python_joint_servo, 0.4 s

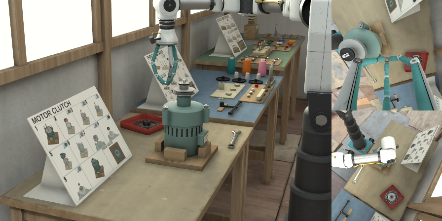R joints 88 52 -87 86 -92 91 -92, 565 -262 271, 0 0 -100, 58 -81 0, 12, tips 0 -12 199, 11 7 199, -11 7 199. Torso joints 406. Base. Camera 59 1417 696, 28 -91 -29, -96 -29 1
arm.servo_j([1.529, 0.903, -1.513, 1.498, -1.609, 1.586, -1.598])
arm.gripper.move(0.012)
arm.move_thumb(0.000, -0.012, 0.199)
arm.move_index(0.011, 0.007, 0.199)
arm.move_middle(-0.011, 0.007, 0.199)
torso.move(0.406)
base.move(0.000, 0.000, 0.000)

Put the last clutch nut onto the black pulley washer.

arm.servo_j([1.566, 0.913, -1.498, 1.569, -1.586, 1.631, -1.882])
arm.gripper.move(0.000)
arm.move_thumb(0.000, -0.002, 0.196)
arm.move_index(-0.003, 0.000, 0.194)
arm.move_middle(0.002, -0.001, 0.194)
